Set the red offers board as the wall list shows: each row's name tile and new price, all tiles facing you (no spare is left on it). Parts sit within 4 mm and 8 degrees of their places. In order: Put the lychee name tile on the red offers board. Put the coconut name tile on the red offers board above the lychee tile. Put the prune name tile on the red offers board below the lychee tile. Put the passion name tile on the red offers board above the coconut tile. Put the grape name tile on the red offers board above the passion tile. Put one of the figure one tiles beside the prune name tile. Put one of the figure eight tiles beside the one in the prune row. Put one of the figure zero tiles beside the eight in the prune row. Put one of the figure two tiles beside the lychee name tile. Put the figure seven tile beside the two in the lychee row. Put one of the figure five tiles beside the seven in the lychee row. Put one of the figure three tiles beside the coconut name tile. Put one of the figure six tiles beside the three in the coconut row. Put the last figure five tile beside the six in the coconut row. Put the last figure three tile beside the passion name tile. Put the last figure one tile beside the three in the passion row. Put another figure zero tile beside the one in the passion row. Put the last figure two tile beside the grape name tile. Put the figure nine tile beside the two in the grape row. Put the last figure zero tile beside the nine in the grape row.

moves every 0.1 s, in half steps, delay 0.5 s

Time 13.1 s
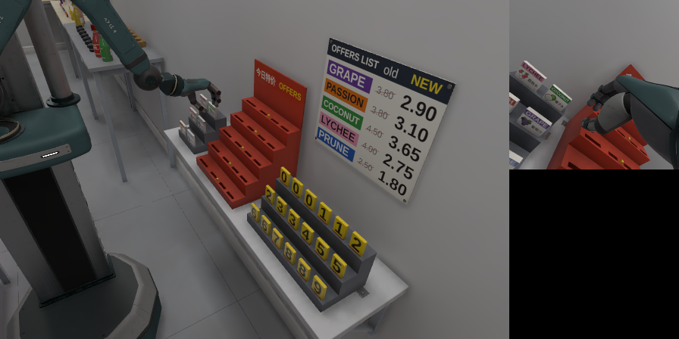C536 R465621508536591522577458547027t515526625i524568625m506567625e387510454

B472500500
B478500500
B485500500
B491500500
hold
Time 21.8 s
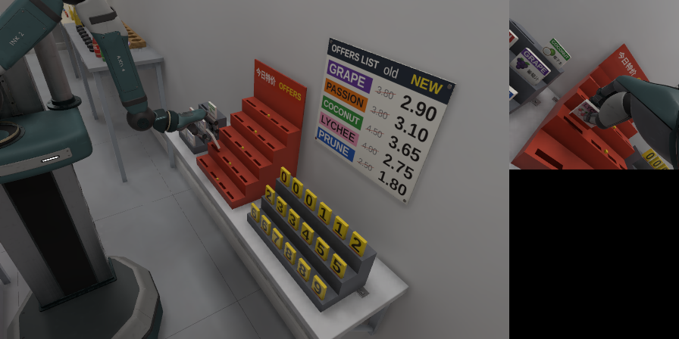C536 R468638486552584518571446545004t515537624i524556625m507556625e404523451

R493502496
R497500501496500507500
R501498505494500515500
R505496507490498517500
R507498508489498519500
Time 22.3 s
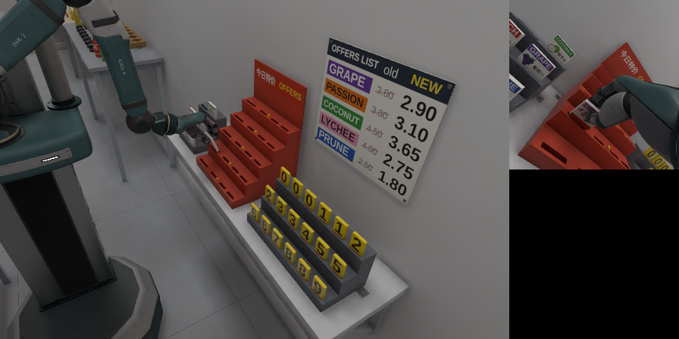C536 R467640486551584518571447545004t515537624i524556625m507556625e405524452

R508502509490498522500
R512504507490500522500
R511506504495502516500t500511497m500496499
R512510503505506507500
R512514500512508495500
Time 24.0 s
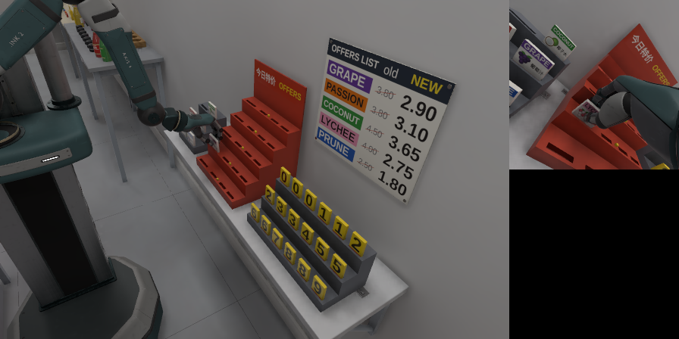C536 R470643487537592515581461544004t515537624i524556625m506557626e404523451

R495452504
R490446517503498499500
R488440532504496500500
R499444550504494500500
R512454563505492499500
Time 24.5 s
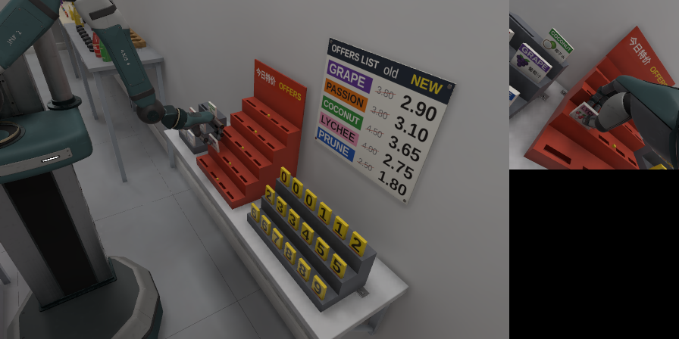C536 R470640487537592515581460544019t515530624i524563625m506564626e402520450

R518470557
R515484541503496499500
R509492521
hold
hold
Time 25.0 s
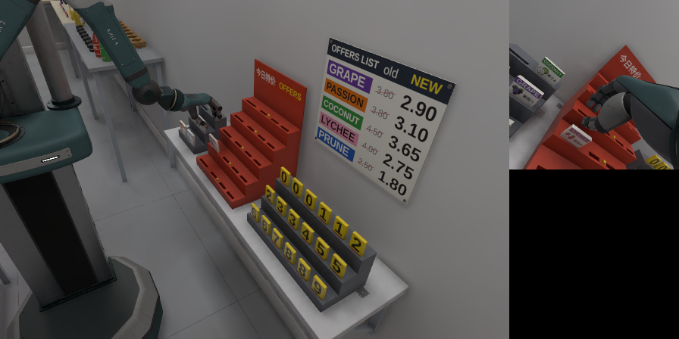C536 R469626494536591518579459545021t515529624i524564625m506565625e393512448

hold
B496500500
B483500500
R499500502 B467500500
R496500507500500500500 B456500500
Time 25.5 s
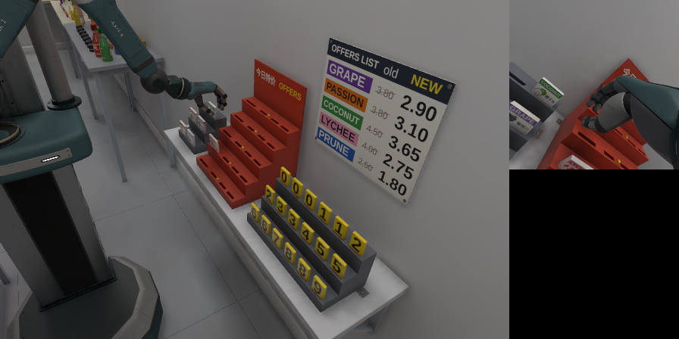C536 R472622503536591521578458547021t515529624i524564625m506565625e392512450

B454500500
B461500500
B475500500
R502500497
hold
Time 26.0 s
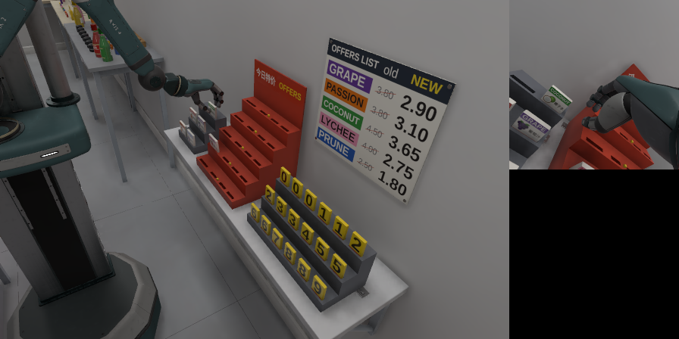C536 R467622510536591522578458547021t515529624i524564625m506565625e388512456

hold
hold
hold
hold
hold
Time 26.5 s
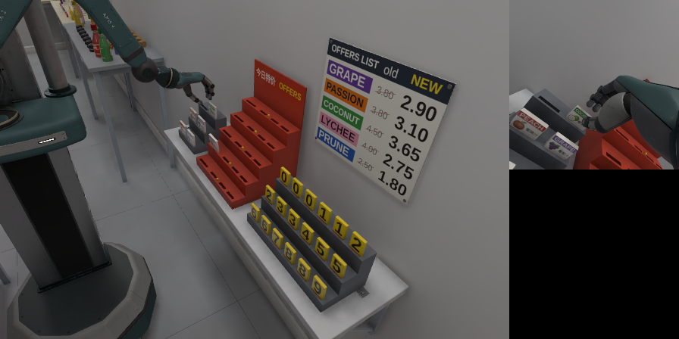C536 R460622523536591522578458547021t515529624i524564625m506565625e380512470

R514506508
R526514515
R528526516
R519536511
R509538505
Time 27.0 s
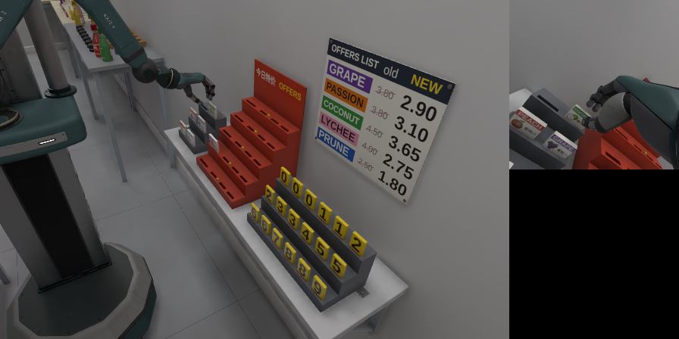C536 R460622522536591522578458547021t515529624i524564625m506565625e380512470

R503536502
R500522500
hold
hold
hold
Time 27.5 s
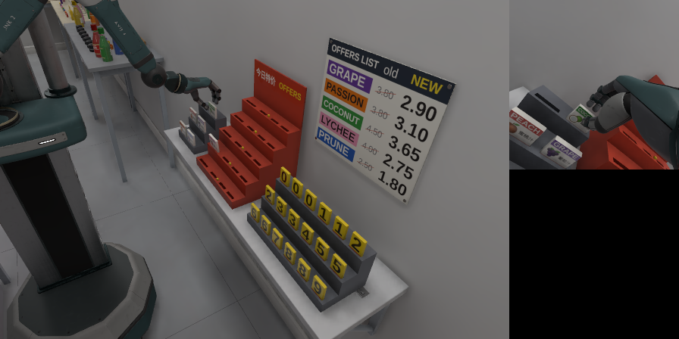C536 R465628525536591522578458547021t515529624i524564625m506565625e385517473

R500500500t500506500i500495500m500495500
hold
Ri500495500m500495500
Rt500505500i500495500m500495500
Rt500505500i500495500m500495500
Ri500495500m500495500
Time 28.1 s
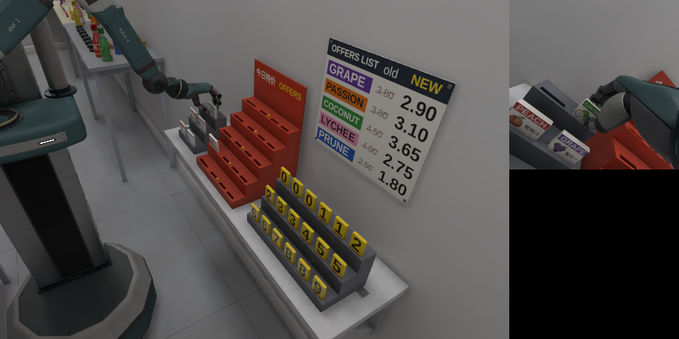C536 R465632526536591522578458547021t515529624i524564625m506565625e388520475

Rt500502499i499499499m500499499
Rt501506498i499497499m500498499
Rt501510496i498496498m500497498
Rt501512496i499495498m500496498
R500496500i499494498m500495498
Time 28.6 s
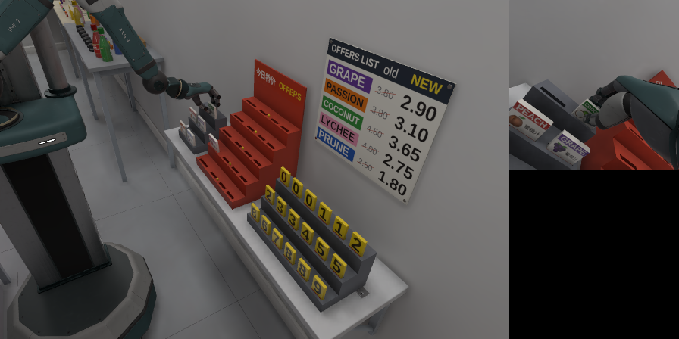C536 R465632526536591522578458547007t515536625i524558626m506558626e388520475

R500486500
R497474498m499495498
R491468495
R484466488499500497500
R476468474499500495500
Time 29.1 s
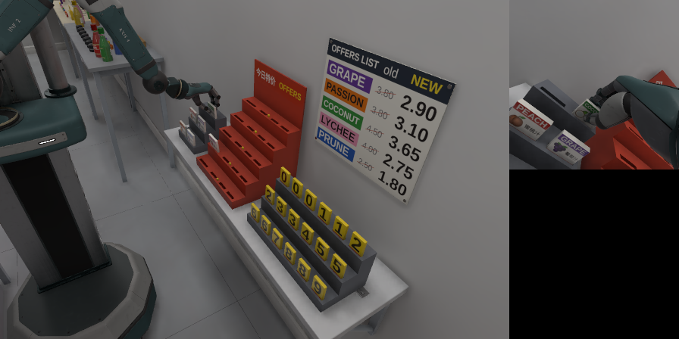C536 R465632526536591522578458547005t515537624i524557625m507557625e388520475

R475466463498500492500
R494454455497502489500
R515446453494504490500
R528456463496504491500
R527476477497504494500
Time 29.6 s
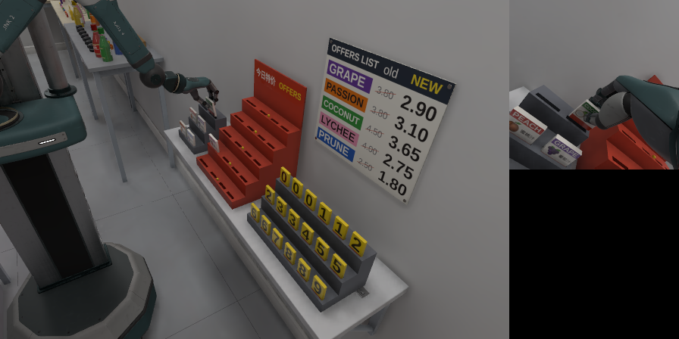C536 R464626524537590522577457547004t515537624i524556625m506556625e384516472

R519490488
hold
R501498498
hold
B501500500
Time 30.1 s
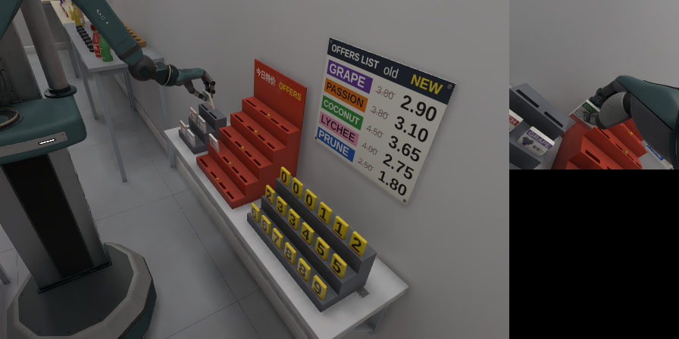C536 R464615514545587518574452546004t515537624i524556625m506556625e378509465

B510500500
B525500500
B540500500
B546500500
B543500500
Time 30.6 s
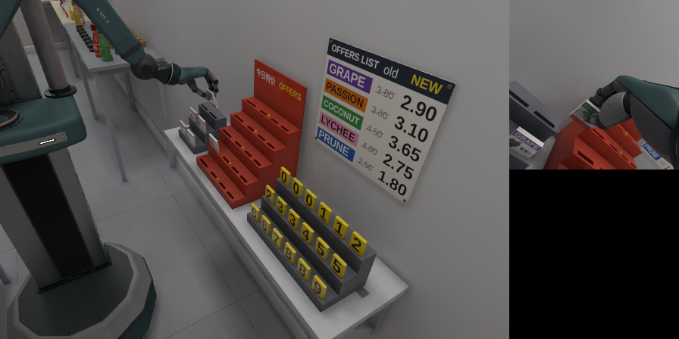C536 R467613513546587517574452546004t515537624i524556625m506556625e378508465

R498500503 B530500500
hold
hold
hold
hold
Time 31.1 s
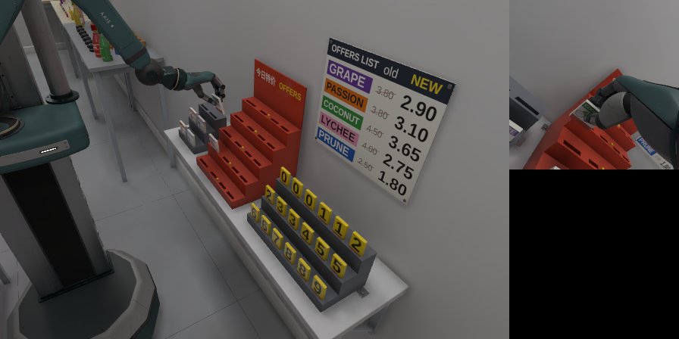C536 R474613500546587517574451546004t515537624i524556625m506556625e385508452

hold
hold
hold
hold
R501502498
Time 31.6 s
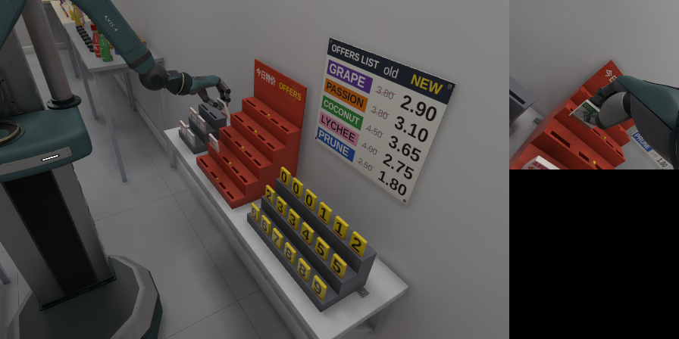C536 R477613495546587517574451546004t515537624i524556625m506556625e389509446

R500512500502500497500
R499526497503500495500
R500542496505502491500
R501552494506502490500
R501548494506502490500
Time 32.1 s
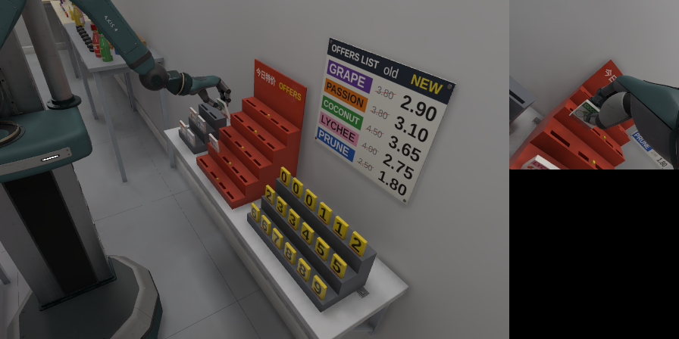C536 R478614494546587517574451546004t515537624i524556625m506556625e389509446

R500536496505502491500
R499518497
R501506498
hold
hold
